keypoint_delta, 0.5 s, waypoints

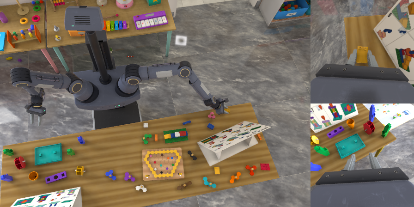R -776 1633 575, -18 68 -71, -97 0 25, 42. L 585 1748 729, 72 70 -3, -4 0 -100, 31. Base. Camera 2579, 2 91 41, 100 -2 0

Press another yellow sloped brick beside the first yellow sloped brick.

R500500500 L315480412504498546498498484
